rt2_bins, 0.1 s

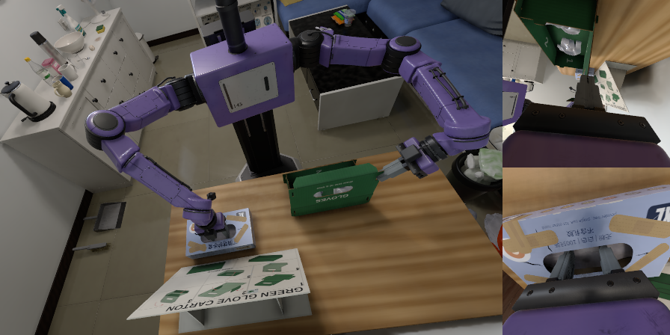R 505 -278 33, 9 -1 -100, 13 99 0, 46. L 554 265 189, -9 -76 -64, 99 -15 3, 1. Base. Camera 810 -78 818, -57 -1 -82, 26 95 -20

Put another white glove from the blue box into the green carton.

0 128 128 128 128 128 128 131 128 128 128 128 128 128 254 128 128 128
